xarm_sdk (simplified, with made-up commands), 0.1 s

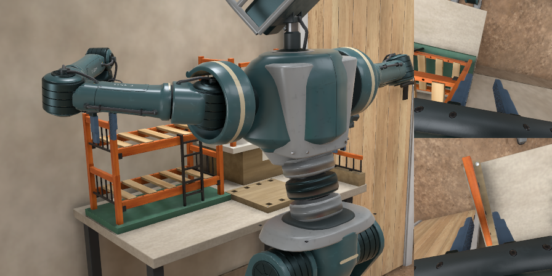R 378 -604 897, 0 0 -100, 0 100 0, 36. L 449 286 1080, 1 1 -100, 0 100 1, 40. Base. Camera -863 927 1406, 78 -58 -23, -61 -79 -4
right.set_servo_cartesian([377.9, -603.6, 897.1, 180.0, -0.2, -179.9])
right.set_gripper_position(279)
left.set_servo_cartesian([449.4, 286.4, 1080.3, 179.4, 0.3, -179.8])
left.set_gripper_position(307)
base.move(0.0, 0.0, 0.0)

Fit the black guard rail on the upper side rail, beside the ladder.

right.set_servo_cartesian([377.6, -604.0, 877.6, 180.0, -0.1, -180.0])
left.set_servo_cartesian([449.2, 286.5, 1080.1, 179.4, 0.3, -179.8])
